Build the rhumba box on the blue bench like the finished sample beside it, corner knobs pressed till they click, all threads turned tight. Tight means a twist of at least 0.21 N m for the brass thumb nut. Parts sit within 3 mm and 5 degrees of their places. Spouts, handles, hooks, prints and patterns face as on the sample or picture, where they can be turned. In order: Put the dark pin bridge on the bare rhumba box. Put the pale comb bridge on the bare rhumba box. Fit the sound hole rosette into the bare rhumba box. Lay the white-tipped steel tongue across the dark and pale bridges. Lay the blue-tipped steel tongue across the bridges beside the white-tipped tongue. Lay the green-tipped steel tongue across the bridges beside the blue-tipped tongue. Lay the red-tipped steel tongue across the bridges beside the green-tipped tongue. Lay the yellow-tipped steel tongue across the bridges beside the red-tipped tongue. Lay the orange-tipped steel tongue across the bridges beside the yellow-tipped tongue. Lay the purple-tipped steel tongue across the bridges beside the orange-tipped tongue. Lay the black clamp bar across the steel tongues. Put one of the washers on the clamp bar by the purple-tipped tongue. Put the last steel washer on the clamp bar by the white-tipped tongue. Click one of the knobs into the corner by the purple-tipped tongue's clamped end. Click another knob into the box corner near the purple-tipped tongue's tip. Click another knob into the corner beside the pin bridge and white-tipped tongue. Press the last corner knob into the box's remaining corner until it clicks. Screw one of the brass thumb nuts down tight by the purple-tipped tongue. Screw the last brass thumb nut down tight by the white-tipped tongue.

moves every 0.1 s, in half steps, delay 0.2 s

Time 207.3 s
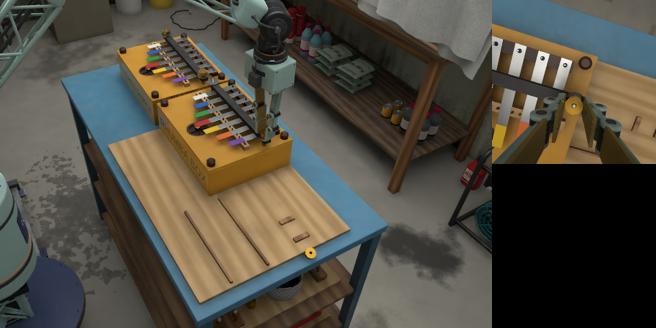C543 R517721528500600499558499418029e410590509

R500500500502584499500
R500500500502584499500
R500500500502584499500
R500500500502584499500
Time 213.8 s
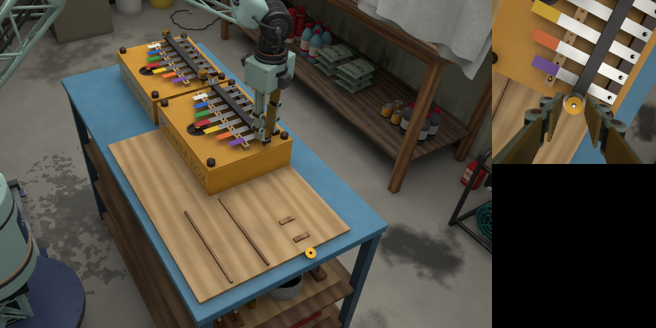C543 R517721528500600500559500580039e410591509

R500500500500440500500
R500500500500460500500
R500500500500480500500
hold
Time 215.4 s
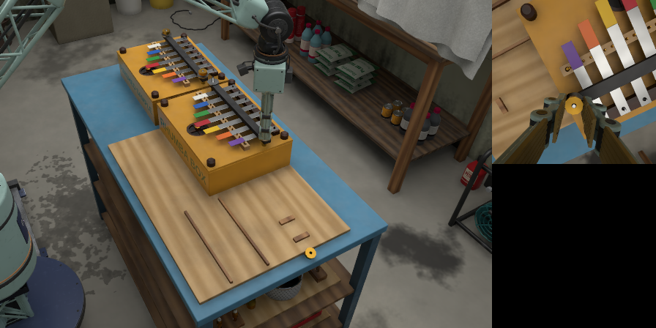C543 R517721528500600500511500599028e410591509

R500502500500582500500
R500502500500584500500
R500502500500584500500
R500502500500584500500
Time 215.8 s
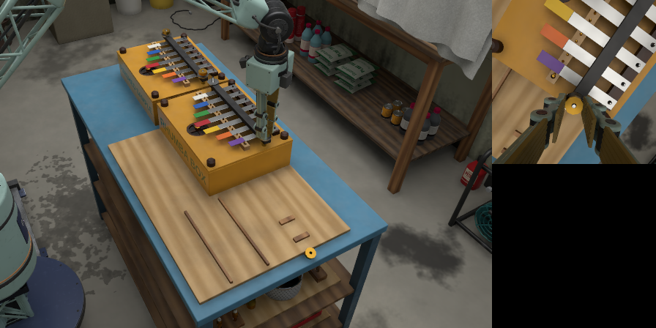C543 R517721528500600500561500580028e410591509

R500502500500584500500
R500502500500584500500
R500502500500584500500
R500502500500584500500
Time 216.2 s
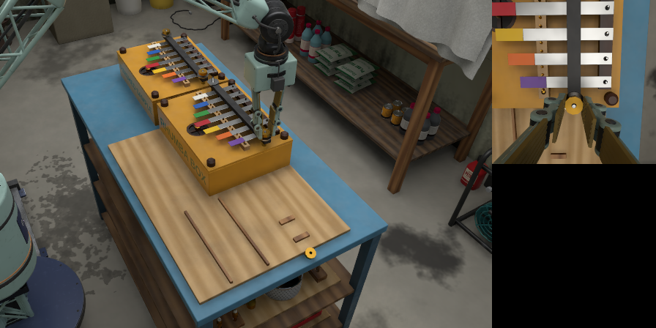C543 R517721528500600500595500531028e410591509

R500502500500584500500
R500502500500582500500
R500502500500582500500
R500502500500584500500
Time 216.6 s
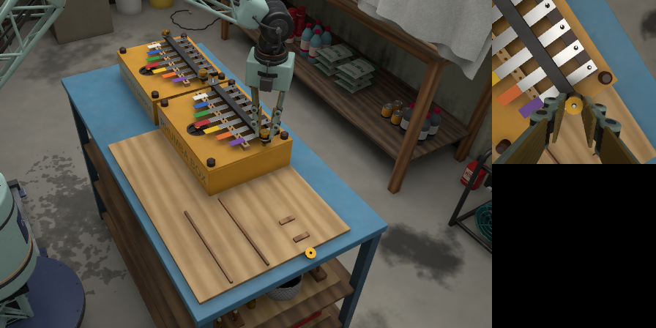C543 R517721528500600500596500471028e410591509

R500502500500584500500
R500502500500584500500
R500502500500584500500
R500502500500584500500
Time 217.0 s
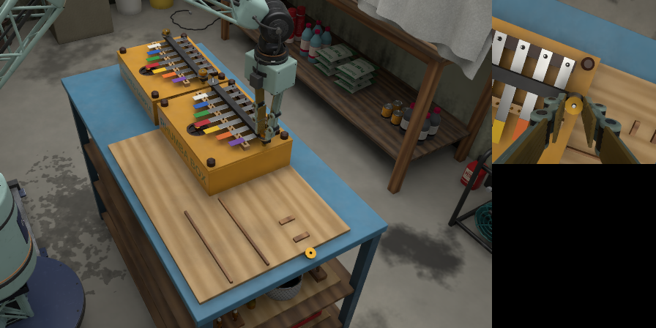C543 R517721528500600500563500422028e410591509

R500500500500584500500
R500500500500584500500
R500500500500582500500
R500500500500582500500
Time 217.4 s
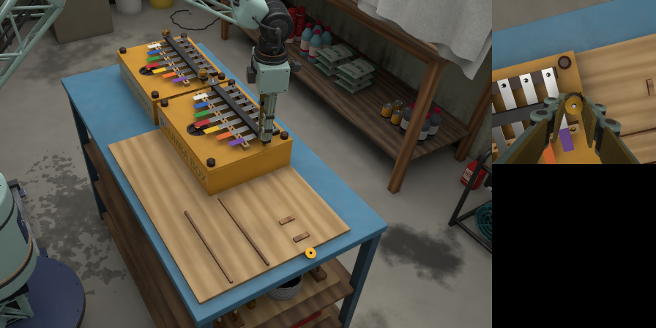C543 R517721528500600500508500400028e410591509

R500500500500584500500
R500500500500584500500
R500500500500584500500
R500500500500584500500
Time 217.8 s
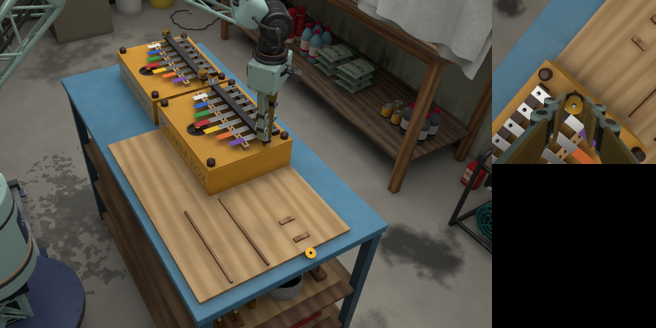C543 R517721528500600500450500413028e410591509

R501500502500584500500
R501500502500584500500
R500500500500584500500
R500500500500584500500
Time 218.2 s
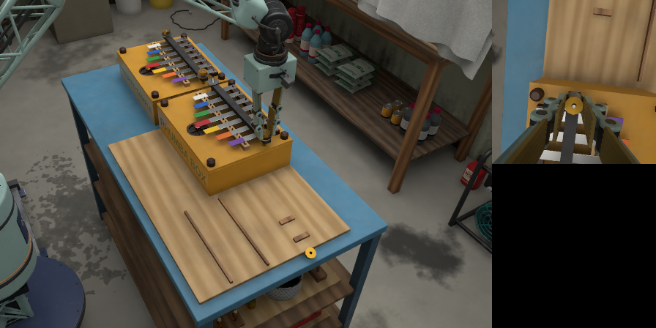C543 R517721528500600500410500457028e410591509

R500500500500582500500
R500500500500582500500
R500500500500584500500
R500500500500584500500
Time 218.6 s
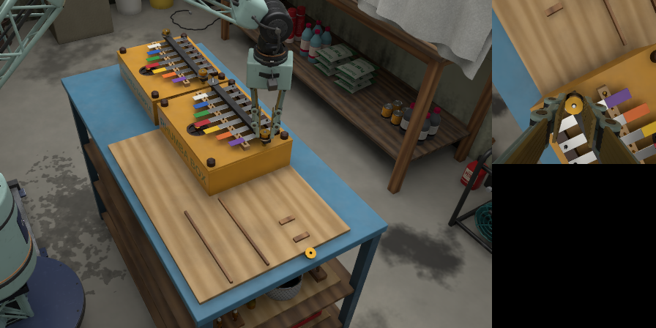C543 R517721528500600500400500508028e410591509

R500500500500584500500
R500500500500572500500
R500500500500556500500
R500500500500534500500
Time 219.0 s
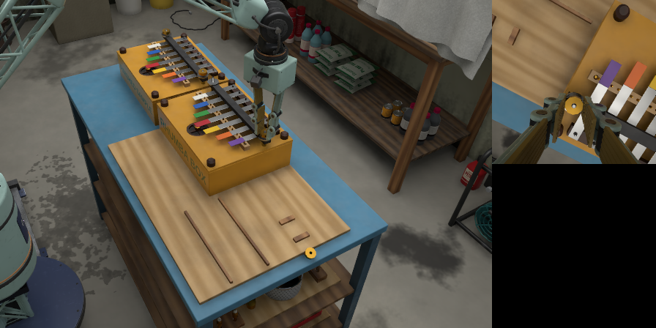C543 R517721528500600500427500568028e410591509

hold
hold
R500500500500500500510
hold
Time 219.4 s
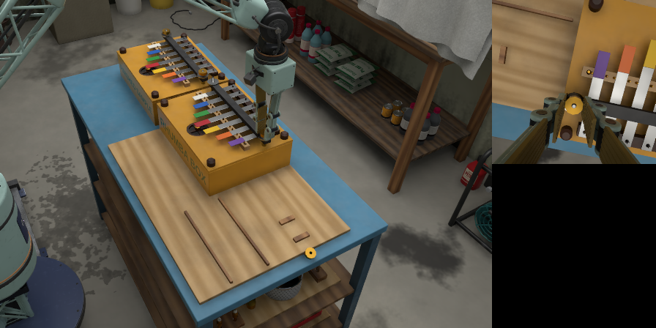C543 R517722528500600500443500582028e410591509

hold
hold
hold
R500500500500490500500
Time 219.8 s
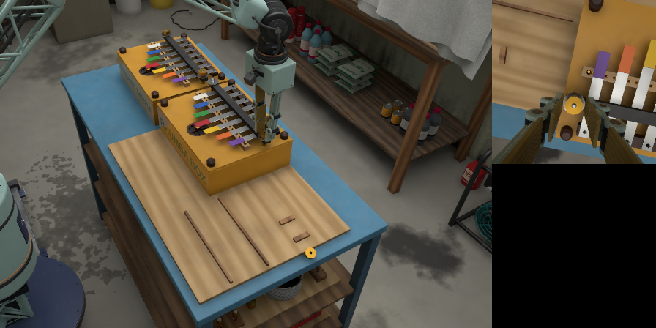C543 R517722528500600500443500582039e410591509

R501500502500474500500
R501500502500454500500
R500500500500432500500
R500500500500420500500
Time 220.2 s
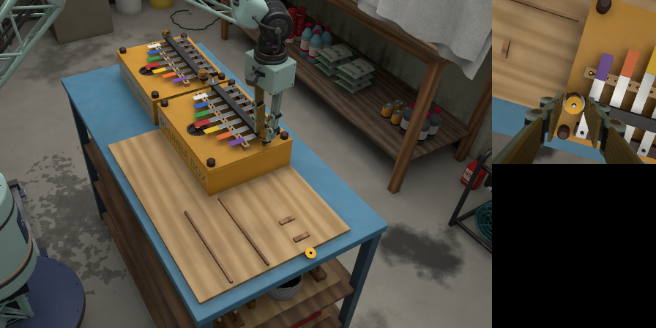C543 R517721528500600500433500574039e410591509

R500500500500416500500
R500500500500416500500
R500500500500416500500
R500500500500418500500
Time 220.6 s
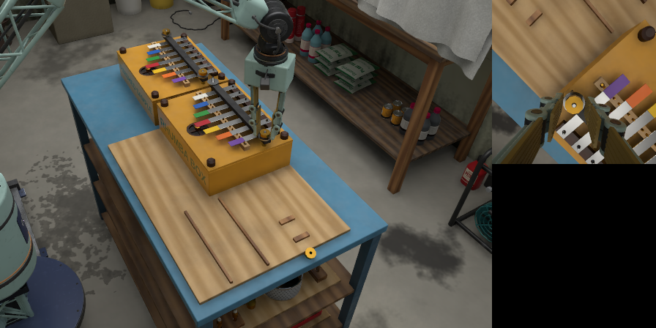C543 R517722528500600500404500527039e410591509

R500500500501418502500
R500500500501416502500
R500500500500416500500
R500500500500416500500
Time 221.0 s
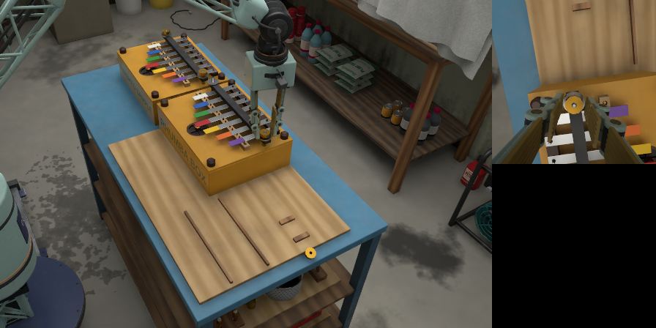C543 R517721528500600500403500475039e410591509

R500500500500416500500
R502502499500416500500
R500500500500418500500
R500500500500418500500
